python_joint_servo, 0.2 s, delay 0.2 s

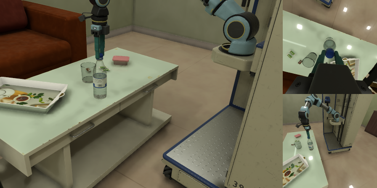R joints 87 57 60 89 -53 65 -126, 533 -592 218, 1 0 -100, 93 36 1, 30. Torso joints 392. Camera 1264 295 630, -67 -57 -47, -67 74 6
arm.servo_j([1.511, 0.995, 1.050, 1.554, -0.921, 1.143, -2.197])
arm.gripper.move(0.030)
torso.move(0.392)

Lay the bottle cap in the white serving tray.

arm.servo_j([1.536, 1.045, 1.110, 1.559, -0.985, 1.173, -2.617])
arm.gripper.move(0.000)
